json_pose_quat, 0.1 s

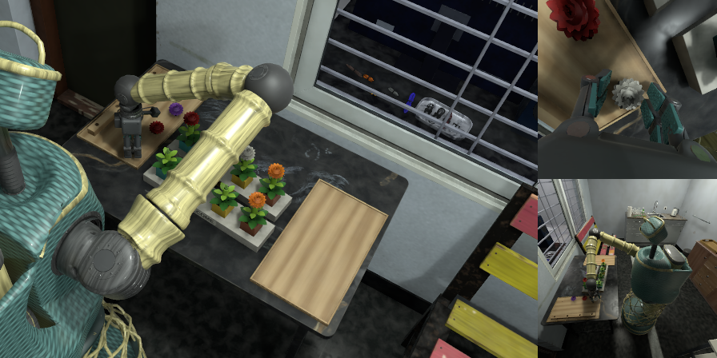R 556 116 40, 0 0 -100, -80 -60 0, 60. Base. Camera -382 -664 1428, 60 20 -77, 48 -86 15
{"arm": {"position": [0.556, 0.116, 0.040], "rotation": [0.001, -0.896, 0.445, 0.000], "gripper": 0.060}, "base": [0.000, 0.000, 0.000]}

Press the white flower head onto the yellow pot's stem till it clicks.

{"arm": {"position": [0.556, 0.115, 0.039], "rotation": [0.002, -0.895, 0.445, 0.000]}}
